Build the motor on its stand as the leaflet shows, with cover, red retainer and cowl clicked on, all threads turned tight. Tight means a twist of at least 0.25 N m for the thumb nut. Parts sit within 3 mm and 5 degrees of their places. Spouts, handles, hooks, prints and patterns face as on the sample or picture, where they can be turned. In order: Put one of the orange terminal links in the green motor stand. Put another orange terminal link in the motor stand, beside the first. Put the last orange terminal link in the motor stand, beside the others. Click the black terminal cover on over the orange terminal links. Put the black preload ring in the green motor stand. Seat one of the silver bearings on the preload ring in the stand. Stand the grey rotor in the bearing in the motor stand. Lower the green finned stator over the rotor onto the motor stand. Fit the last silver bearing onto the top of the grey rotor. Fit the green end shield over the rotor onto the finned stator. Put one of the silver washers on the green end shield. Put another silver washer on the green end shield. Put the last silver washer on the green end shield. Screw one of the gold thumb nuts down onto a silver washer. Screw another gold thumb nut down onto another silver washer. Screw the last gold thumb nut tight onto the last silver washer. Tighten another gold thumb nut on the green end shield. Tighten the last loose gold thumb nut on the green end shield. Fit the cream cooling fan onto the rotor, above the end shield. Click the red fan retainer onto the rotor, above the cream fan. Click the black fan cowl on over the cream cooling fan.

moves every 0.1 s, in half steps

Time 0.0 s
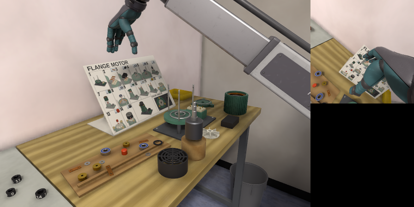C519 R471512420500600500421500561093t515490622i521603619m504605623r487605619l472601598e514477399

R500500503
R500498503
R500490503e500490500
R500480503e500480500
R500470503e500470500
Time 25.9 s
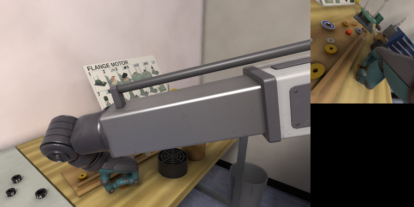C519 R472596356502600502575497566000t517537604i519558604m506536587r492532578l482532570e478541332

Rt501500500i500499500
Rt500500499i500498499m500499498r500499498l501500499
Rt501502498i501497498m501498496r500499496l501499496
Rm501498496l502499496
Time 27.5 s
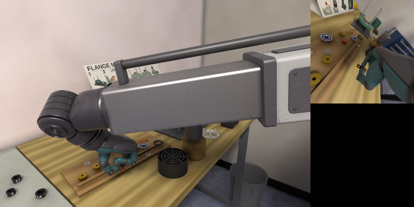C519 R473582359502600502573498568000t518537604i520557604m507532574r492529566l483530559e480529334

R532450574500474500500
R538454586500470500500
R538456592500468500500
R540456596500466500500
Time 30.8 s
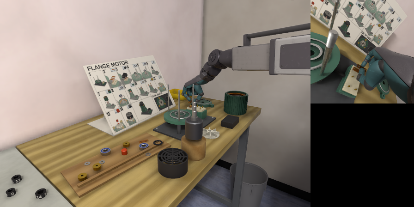C519 R538577466498600501429498571000t518537604i520557604m507532573r492529566l483530558e572524426

R501506498
R500508500
R499508502
R499508502
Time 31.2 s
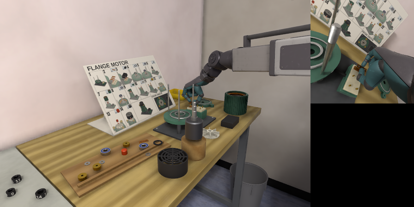C519 R538578466499600501429498571000t518537604i520557604m507532573r492529566l483530558e572525426

R500508500
R500508500
R499508502
R499510502
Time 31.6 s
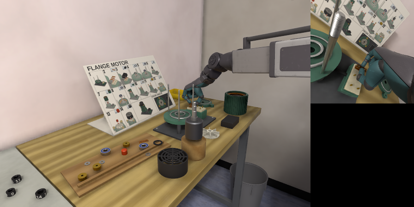C519 R538580466499600501430498571000t518537604i520557604m507532573r492529566l483530558e572527426

R500510500
R500510500
R499510502
R499510502
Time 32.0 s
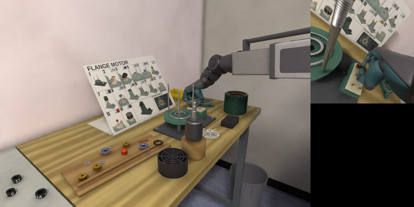C519 R538582466499600501429498571000t518537604i520557604m507532573r492529566l483530558e572528426

R500508500
R499500502
hold
hold
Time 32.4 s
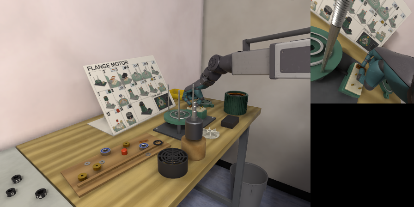C519 R538582466499600501429498571000t518537604i520557604m507532573r492529566l483530558e572528426

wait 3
Rt500502499i500498499r500500499
Rt500500499i500500499r500500499
Rt500499500i500501500r499500500
Rr499500500
